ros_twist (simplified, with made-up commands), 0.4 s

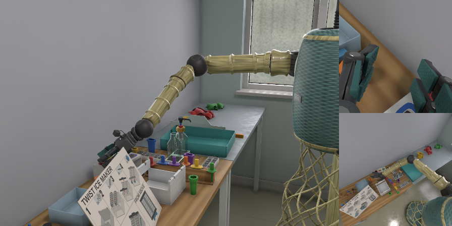R 1039 -135 940, 82 6 -56, 8 -100 0, 58. Camera 908 1300 1545, -12 -96 -27, -99 12 -1

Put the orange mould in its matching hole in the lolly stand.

twist: {linear: {x: -0.008, y: 0.137, z: -0.027}, angular: {x: -0.02, y: 0.02, z: 0.00}}
gripper: {position: 0.058}
